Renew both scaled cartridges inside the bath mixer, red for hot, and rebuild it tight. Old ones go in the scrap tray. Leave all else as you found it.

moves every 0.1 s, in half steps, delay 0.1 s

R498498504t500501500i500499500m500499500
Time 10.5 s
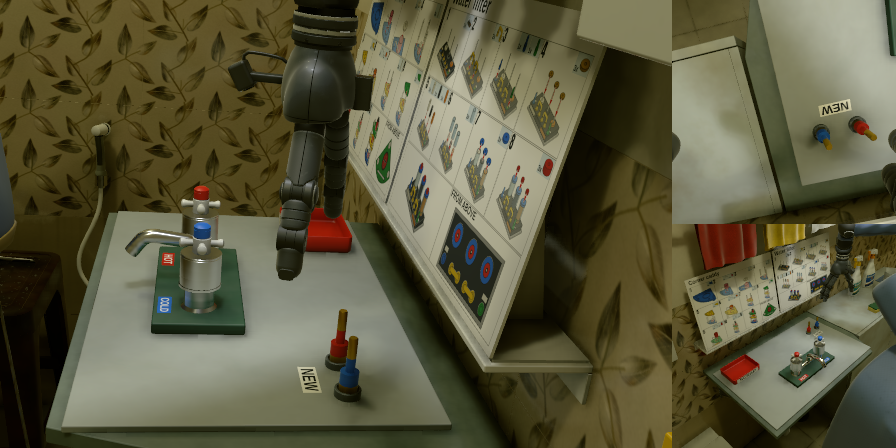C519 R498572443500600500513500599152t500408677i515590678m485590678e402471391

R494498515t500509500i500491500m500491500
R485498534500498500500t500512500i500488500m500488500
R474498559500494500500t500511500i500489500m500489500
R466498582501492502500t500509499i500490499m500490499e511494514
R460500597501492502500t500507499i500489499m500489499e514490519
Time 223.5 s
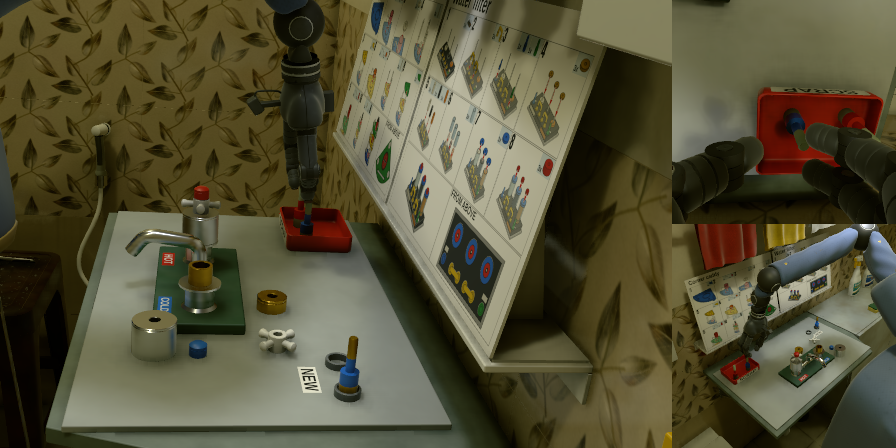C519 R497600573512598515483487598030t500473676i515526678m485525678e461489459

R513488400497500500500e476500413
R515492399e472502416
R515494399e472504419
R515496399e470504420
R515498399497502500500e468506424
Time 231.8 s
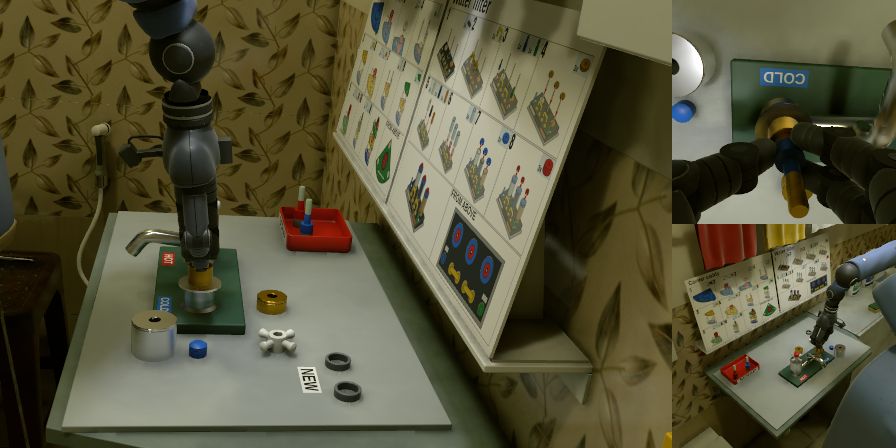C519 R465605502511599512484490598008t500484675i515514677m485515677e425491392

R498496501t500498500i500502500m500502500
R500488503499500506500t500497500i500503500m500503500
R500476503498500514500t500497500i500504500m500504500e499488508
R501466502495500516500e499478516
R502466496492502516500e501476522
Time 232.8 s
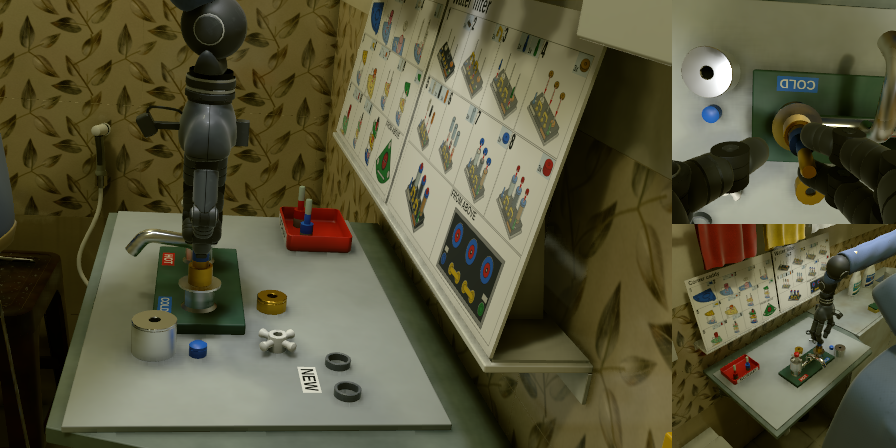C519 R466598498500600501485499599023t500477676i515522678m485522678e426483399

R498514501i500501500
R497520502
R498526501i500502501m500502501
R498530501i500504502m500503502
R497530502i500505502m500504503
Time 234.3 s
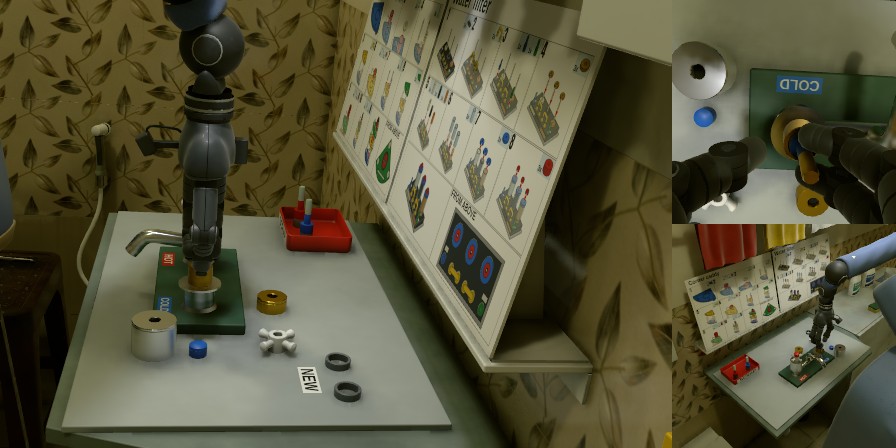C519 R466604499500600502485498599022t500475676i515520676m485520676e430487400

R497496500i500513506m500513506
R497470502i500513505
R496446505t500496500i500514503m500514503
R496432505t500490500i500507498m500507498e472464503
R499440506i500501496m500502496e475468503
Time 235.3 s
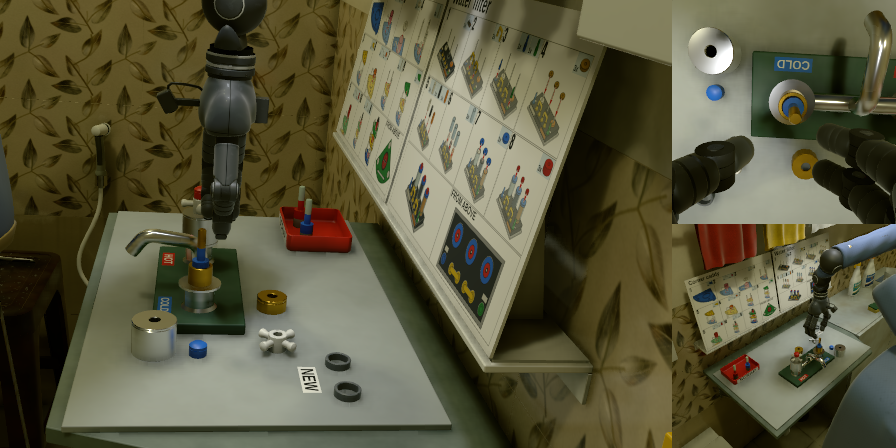C519 R472593503500600499485500599045t500465676i515534678m485534678e428479406

R557568540e563536541
R554574539e563540541
R548572534e556544535
R536560525e544542522
R523544518e530532513
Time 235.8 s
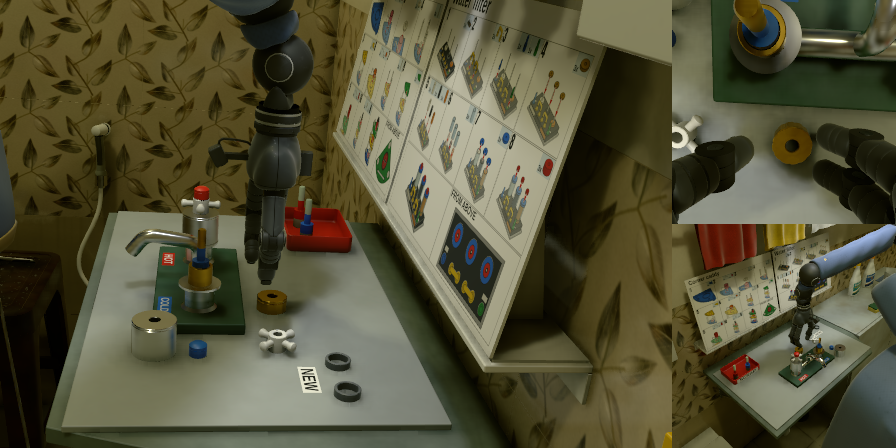C519 R487611512499600499485501599045t500465676i515534678m485534678e444488418

R509522508e514518502
hold
hold
R498508504
R498520504
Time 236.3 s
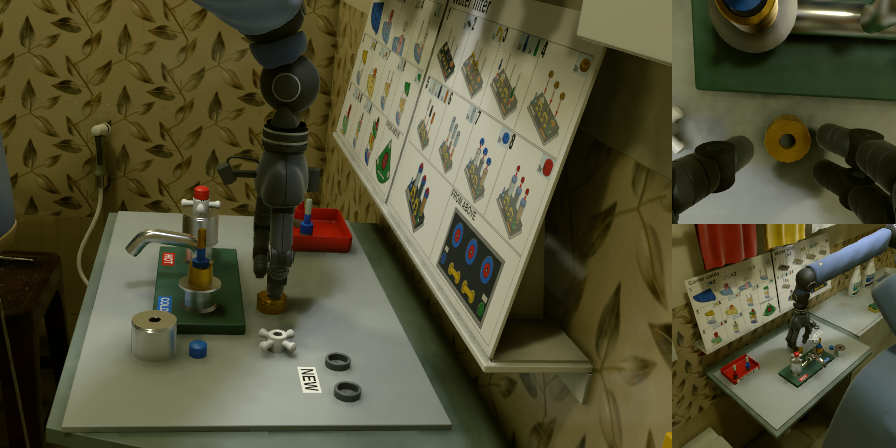C519 R489615513500600499485501599045t500465676i515534678m485534678e448491420

R500530503
R498530501t500504500i500496500m500496500
R497524502m500495500
R497516502t500504500i500496500
Rm500498500
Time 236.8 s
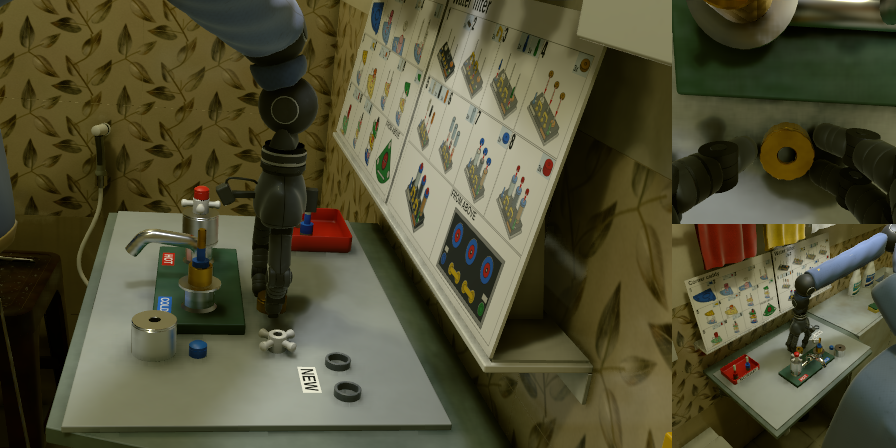C519 R489623513500600499485501599039t500469676i515531678m485530678e451496420

Rt500509498i500493499m500494499
Rt500514496i500490498m500490498
Rt500519494i500486496m500485496
R500498503t500518493i500487496m500485495
Rt500517494
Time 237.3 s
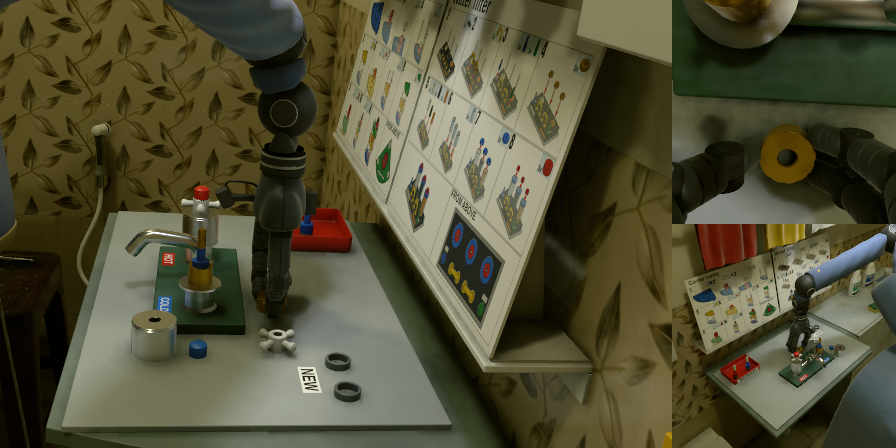C519 R489624513500600499485501599031t500473676i515527677m485528678e451497420

Rt500515495i500488497m500486496
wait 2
R498484501e493490498
R498466501500496500500e486480498
R498446501500476500500t500516494i500487496m500485496e478468494
R497436502500452500500t500515495i500488496m500486496e474460499
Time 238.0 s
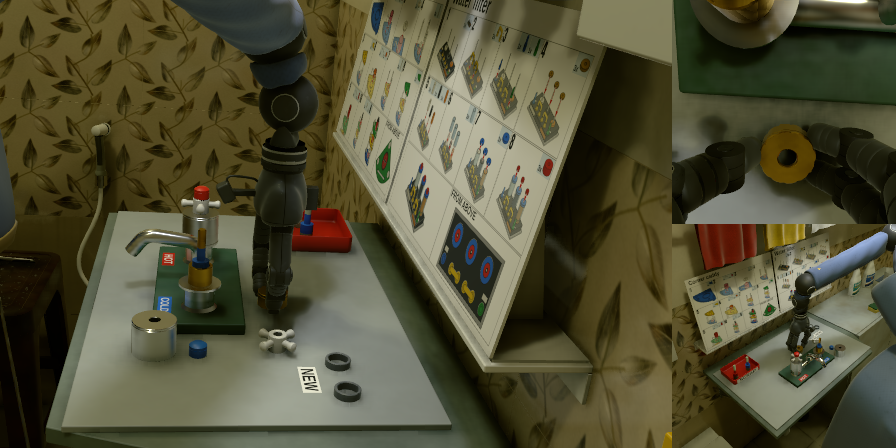C519 R489621513500600500484500599031t500473676i515526677m485527678e450494420

R497438502500428500500t500518494i500486496m500485496e472456503
R496450501500412500500t500521492i500484495m500482494e475460506
R496456501500406500500t500522492i500483495m500481494e476462505
R494456499500404500500e474462505
R490456497498404501500e472462503
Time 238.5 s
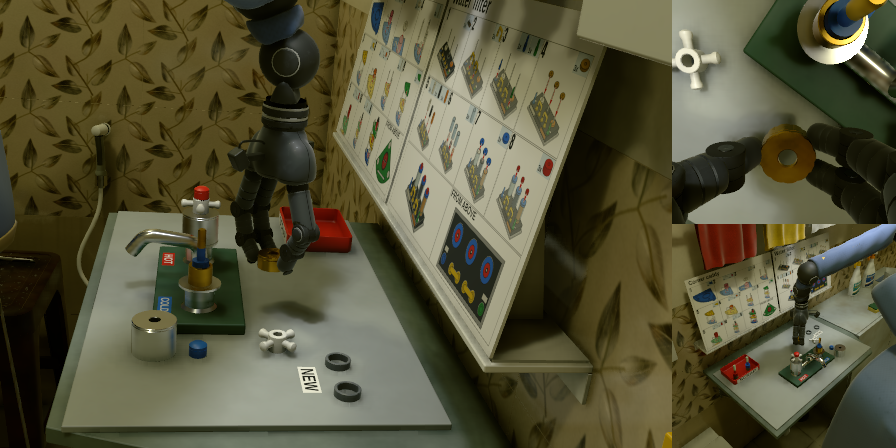C519 R488607513501600500427500568030t500474676i515526677m485527678e443483421

R489454498498404501500e470462503
R486454498501402502500e467460502
R484456495501400502500e464462499
R480458493500400500500e465464496
R476462491500400500500e462466493
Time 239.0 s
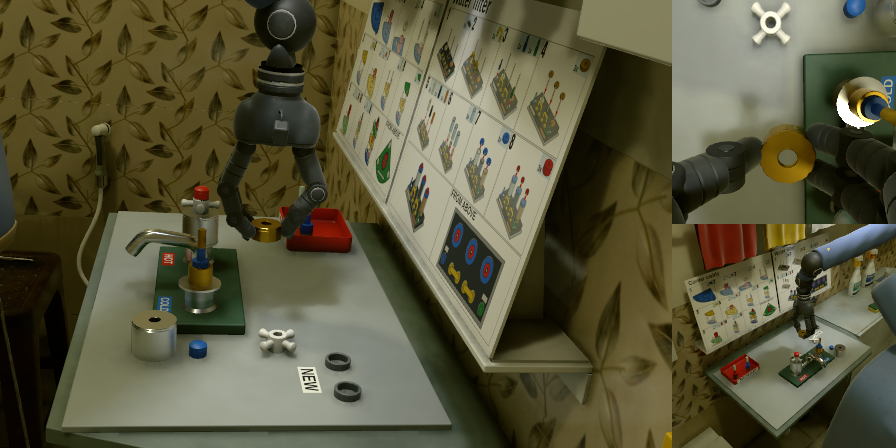C519 R485595511500600500401500485030t500474676i515526678m485527678e434471422

R472464489500400500500e460468493
R468470484500400500500e459472488
R462476483501400502500e459474485
R462482483501400502500e460478483
R460488480498400501500e464484482
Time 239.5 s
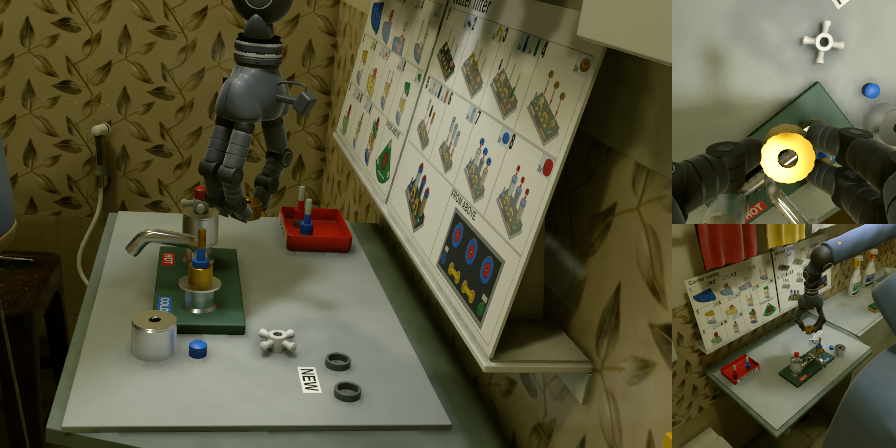C519 R478587507500600500452500412030t500474676i515526678m485527678e422462420

R460494480498402501500e467486482
R457500479501400502500e466488478
R457506479501400502500e469492475
R462510479500400500500e473498477
R464514482500406500500e478500481
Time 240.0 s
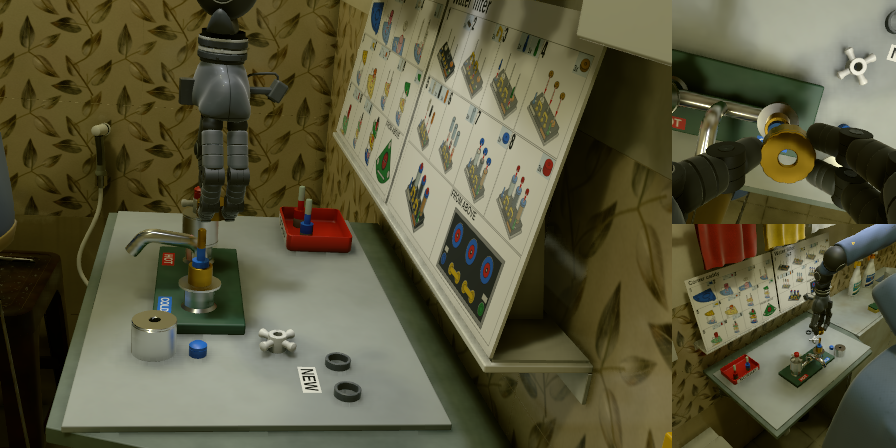C519 R467587501500600500541500409030t500474676i515526678m485527678e413458415

R472512486500424503500e485502484
R481508492500446503500e492502489
R490504497500472500500e497502492
hold
hold
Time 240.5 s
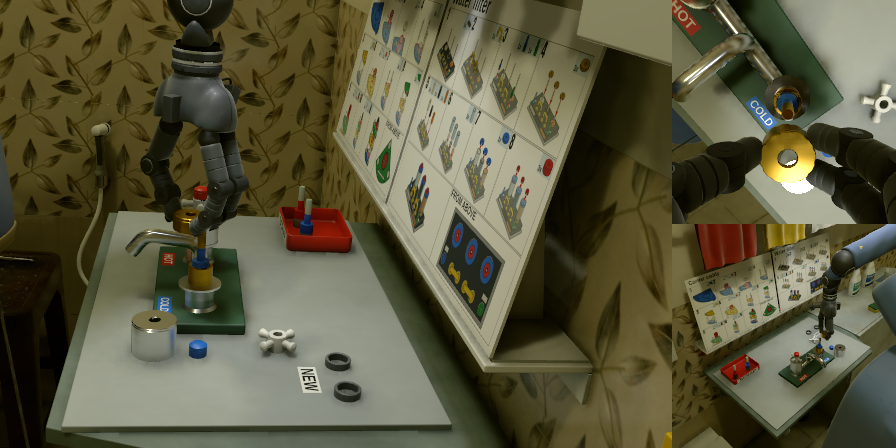C519 R461591498500600500586500448030t500474676i515526678m485527678e409457412

hold
R505498514
R511498524
R514498529
R512500526500498500500
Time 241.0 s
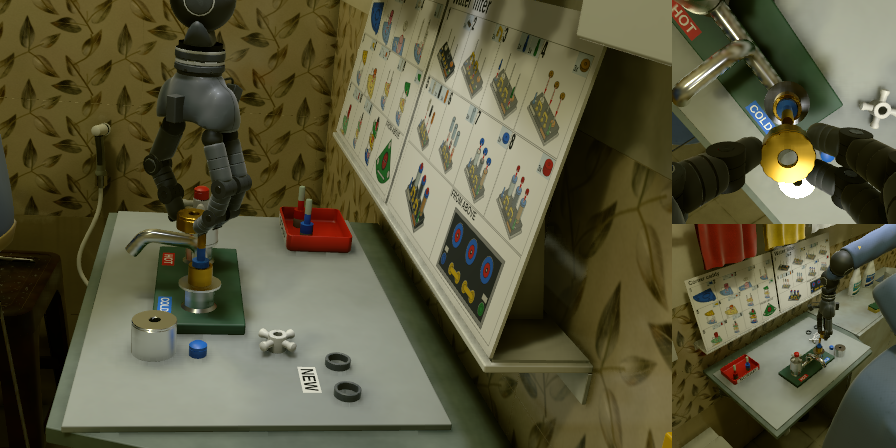C519 R462591500500600500586500448030t500474676i515526678m485527678e411457414

R506514518
R503528510
R501524504
R500512503
R497504502
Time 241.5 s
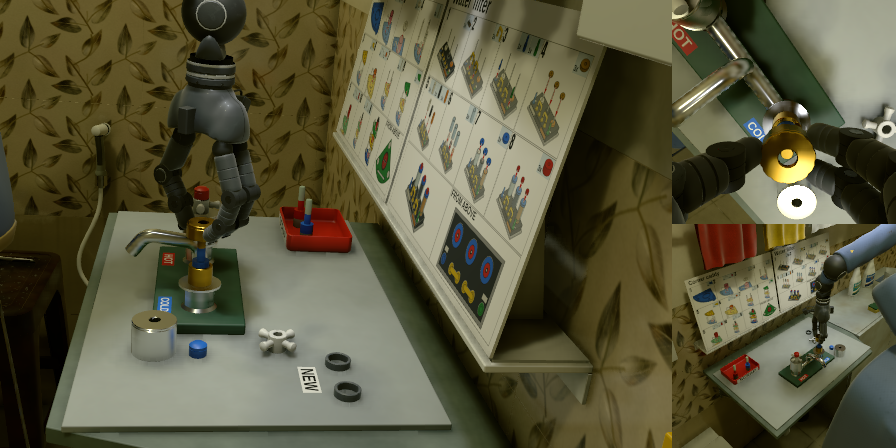C519 R465595504500600500586500449030t500474676i515526678m485527678e417459417

R497504502
R498504501
R498504501
hold
hold
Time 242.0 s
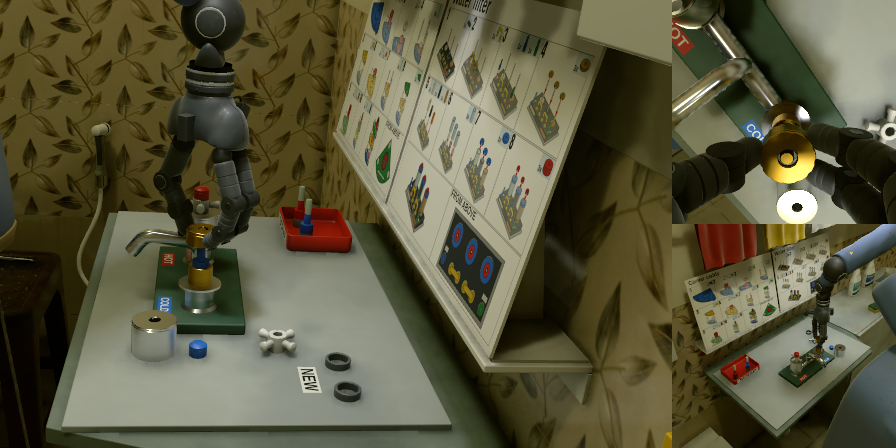C519 R465597503500600500586500449030t500474676i515526678m485527678e418460417

hold
R500508503e505502504
R500522503
R498528501i500482494
R498526501
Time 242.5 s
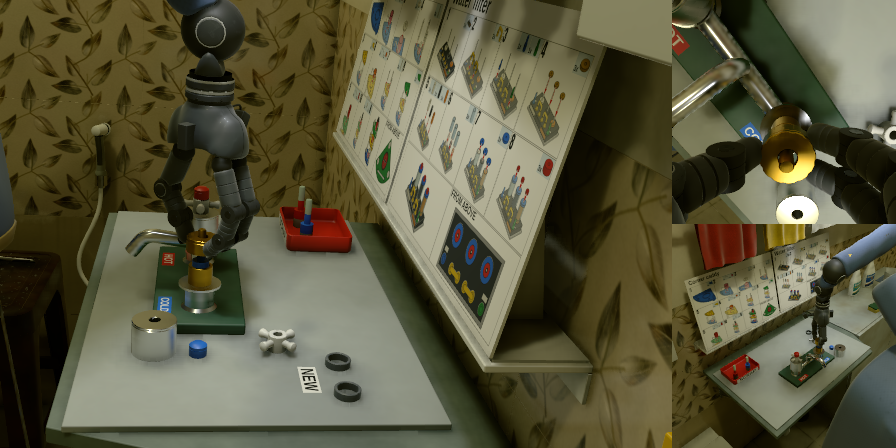C519 R465601504500600500586500449030t500474676i515526678m485527678e419461418

R497520502
R497514502
hold
hold
hold
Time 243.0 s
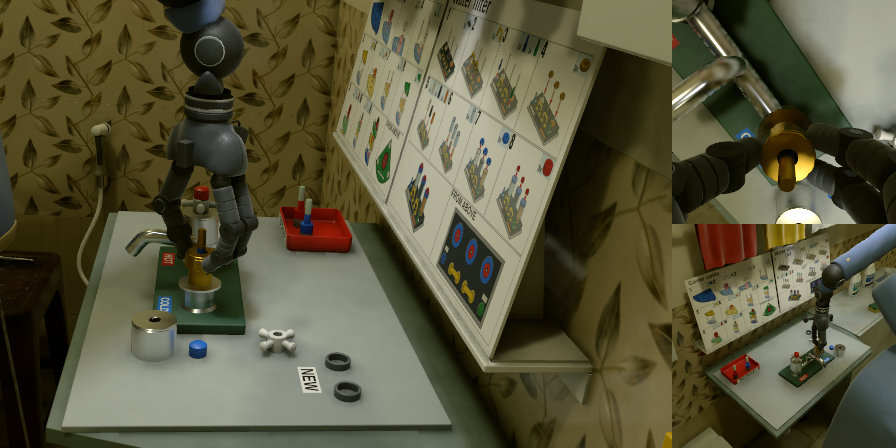C519 R465605503500600500586500449030t500474676i515526678m485527678e423464418

R500502503499516498500
R500508503499536498500
R500506503500562500500e509512496
R500502503500584500500
R501502504500594500500e510516493
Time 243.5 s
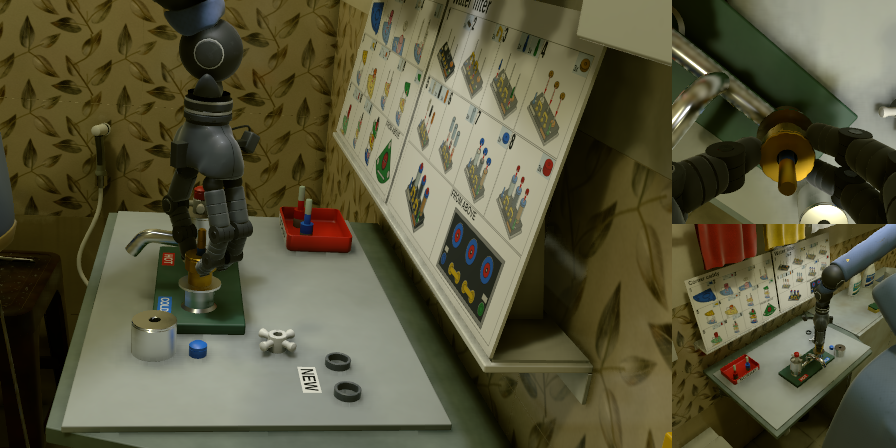C519 R465606503500600500565500424030t500473676i515526677m485527678e424465418

R501502504500596500500
R500502503500598500500e508516491
R500502503500598500500
R498502504500596500500
R498502504500596500500e508516491
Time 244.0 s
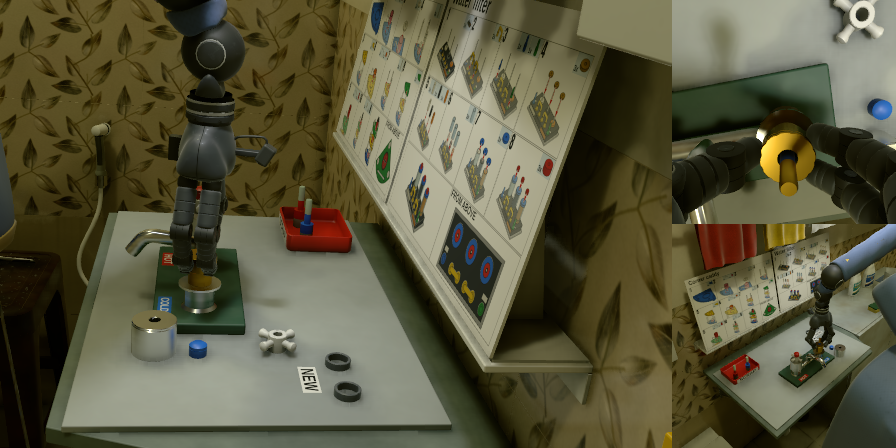C519 R465606503500600500482500402030t500474676i515526677m485527678e425468416

R498502504500598500500
R498502504499598498500
R498502504500596500500e508516491
R498502504500596500500
R498502504500598500500e507516490
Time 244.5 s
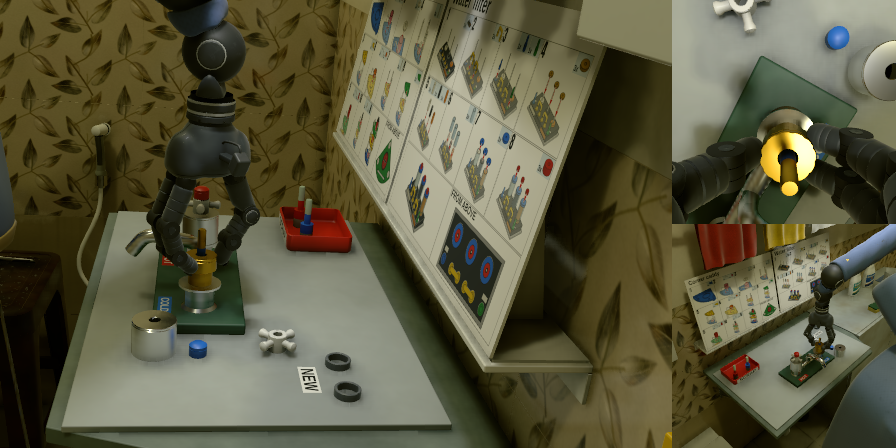C519 R466606503500600500413500452030t500474676i515526677m485527678e427471414

R498502504500598500500
R498502504500596500500e507518490
R498502504500596500500
R496502505500598500500e507516490
R498502504499598498500
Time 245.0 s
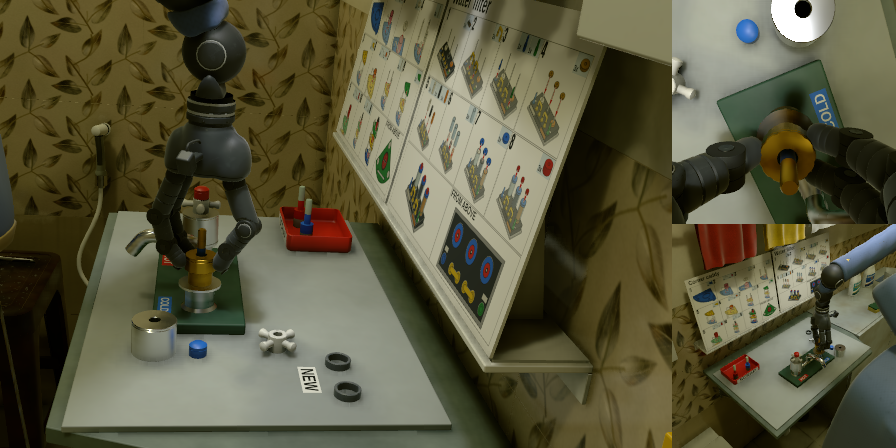C519 R465606502500600500407500537030t500474676i515526677m485527678e428474411

R496502505499596498500e507516492
R496502505500598500500
R498502504500598500500e506516488
R499502506500598500500
R498502507499596498500e507512492
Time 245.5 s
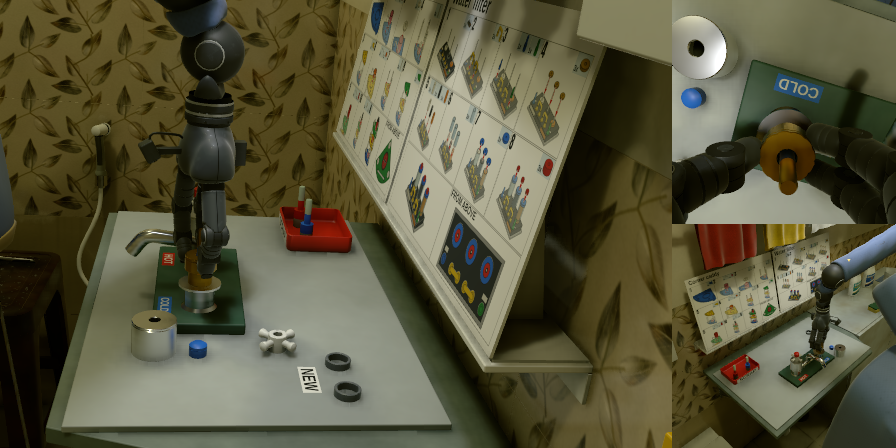C519 R465606502500600499471500596030t500473676i515525677m485526677e429477410

R498502504499596498500
R499502506500598500500e506514491
R499502506500598500500
R498502504499596498500e506514491
R498502504499596498500
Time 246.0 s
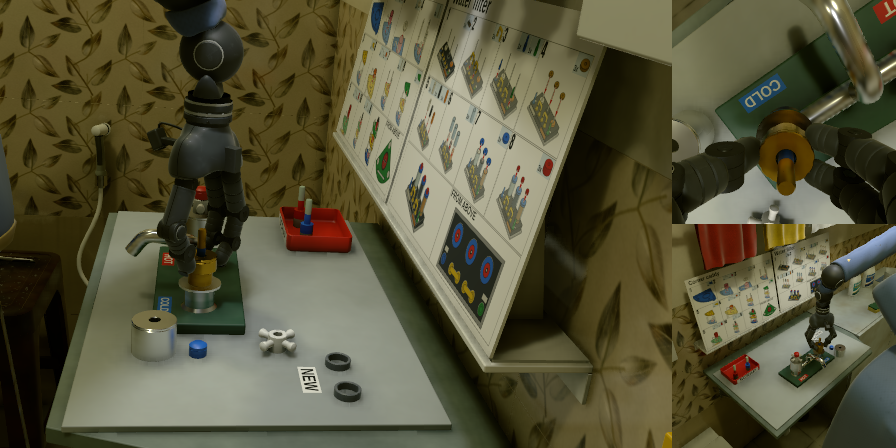C519 R465606503500600499555501583030t500473676i515525677m485526677e431479408

R498502504500580500500t500513496i500491497m500490497e504512492
R498502504500542500500t500501500i500499500m500499500
R498502504500510500500t500499500i500501500m500501500
R498502504500498500500t500497500i500503500m500502500
R498502501500478500500t500497500i500503500m500503500
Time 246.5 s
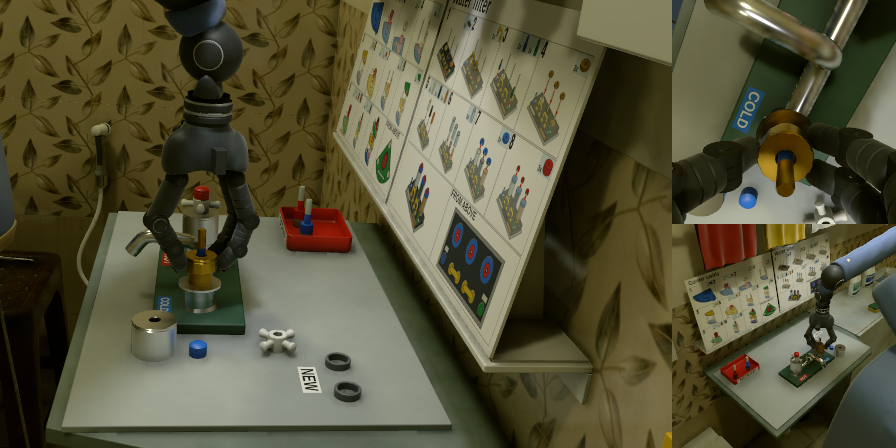C519 R464607503500600499586500551033t500471676i515526677m485527678e431480408

R498500501500442500500
R498498501500414500500m500502500e495496496
R500496503500404500500i500501500e493492498
R501496502500404500500i500501500e493492500
R501498502501404502500t500499500i500502500m500501500
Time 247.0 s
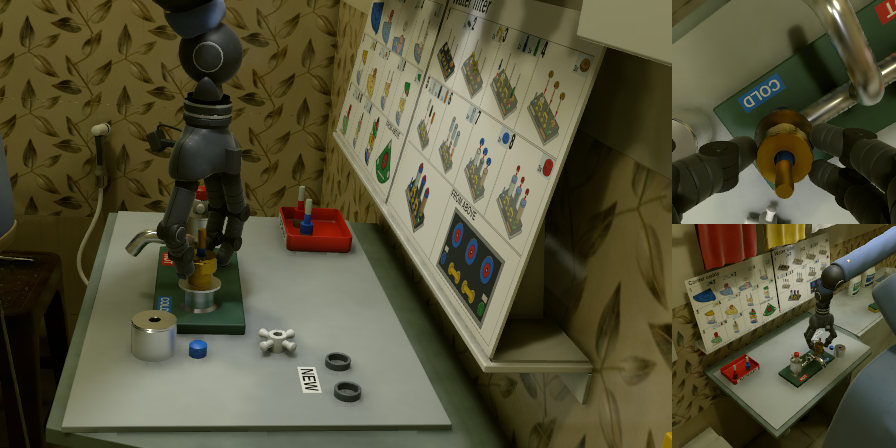C519 R465607503500600499539500592039t500468677i515529677m485530678e431479409

R501498502501404502500e496494501
R500498503500404500500
R500496503500404500500i500501501e495490504
R500498503500404500500
R500498503500404500500e495492504
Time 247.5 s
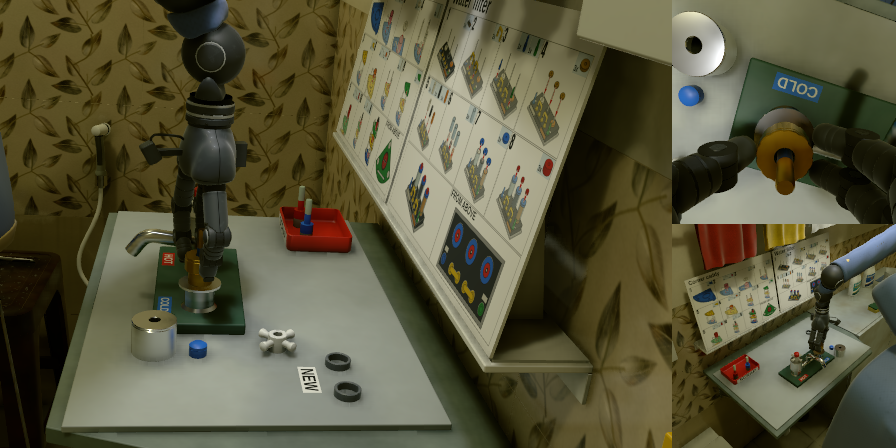C519 R465607503500600500453500588041t500467677i515531678m485531678e430477410

R500498503500404500500
R500496503500404500500e495490504
R500498503500404500500
R498498504500404500500e495492504
R498498504501404502500
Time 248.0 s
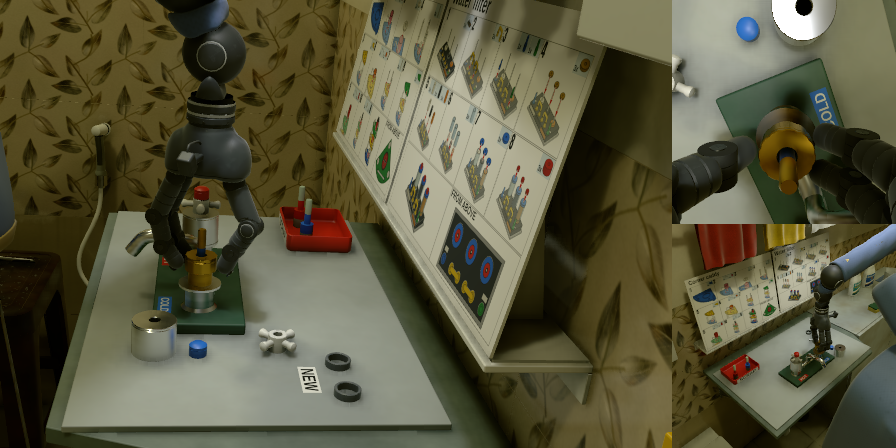C519 R466607503500600499402500519041t500467677i515531678m485531678e429474412

R499496506501404502500e495492504
R499498506500402500500
R498498504502404499500e494490505
R497498502500404500500
R497496502500404500500e494492505
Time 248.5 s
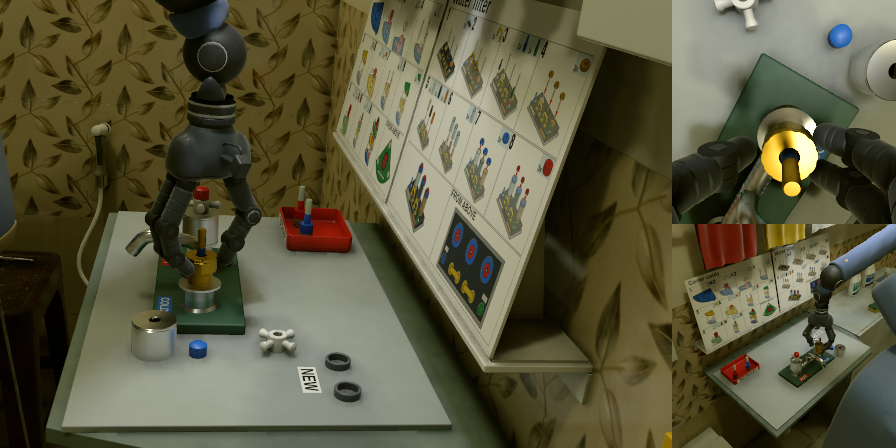C519 R466607503500600500423500436041t500467677i515531678m485531678e427471414

R495498504500404500500
R497498502501404502500e494492502
R497498502501404502500
R497496502500404500500e492490503
R497498502500404500500
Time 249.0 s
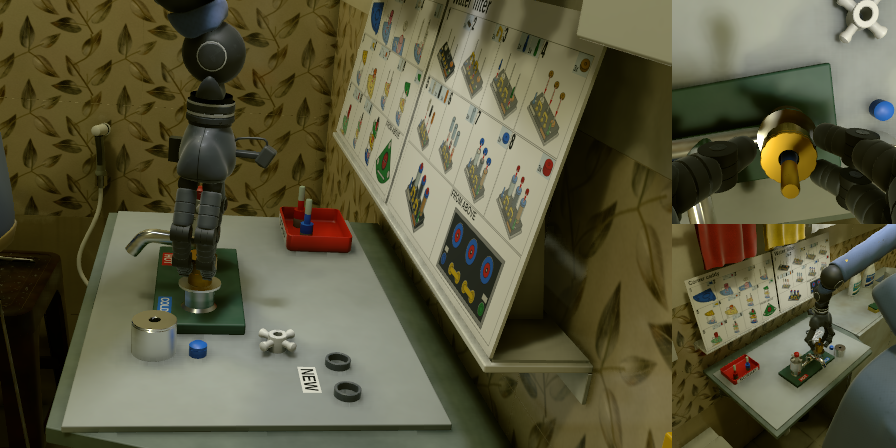C519 R465607504500600500501500400041t500467677i515531678m485531678e426468416

R497496502500404500500e494492502
R498498501501404502500t500502500i500497500m500498500e492490503
R497498500501404502500t500505500i500494500m500496500
R496498501500404500500
R496498501500424500500t500505500i500494500m500496500e497494502
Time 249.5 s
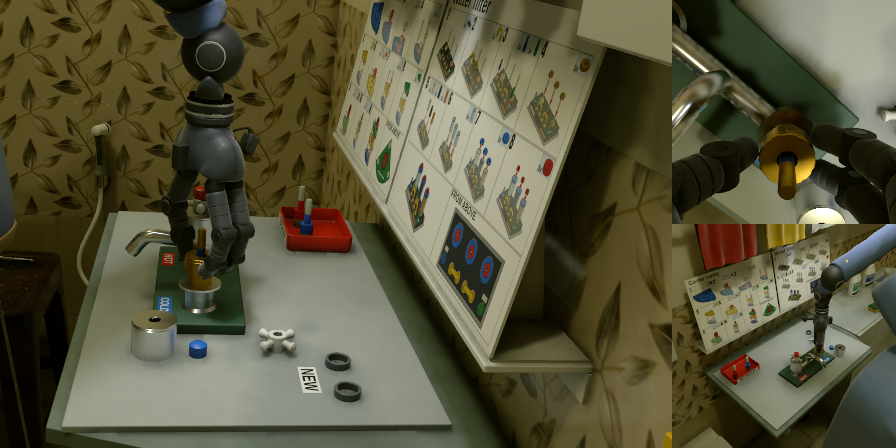C519 R465607504500600500578500438036t500470677i515528678m485529678e424465418

R498498501500462500500t500501500i500499500m500500501
R500498503t500509497i500492497m500494498
Rt500518494i500485495m500487496
Rt500524490i500480493m500481493
hold
Rt500524491
